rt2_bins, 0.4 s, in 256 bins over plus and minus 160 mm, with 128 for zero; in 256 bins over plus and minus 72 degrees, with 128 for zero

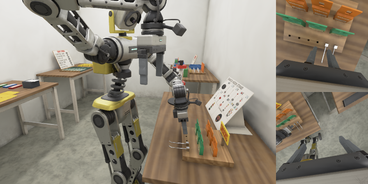R 348 -319 1166, 0 0 -100, 0 -100 0, 110. L 409 -15 829, 20 6 -98, 26 -96 0, 34. Base. Camera 541 -782 1277, -44 84 -31, 89 46 -1

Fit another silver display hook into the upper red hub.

0 128 128 128 128 128 128 0 132 115 120 129 128 127 177 128 128 128
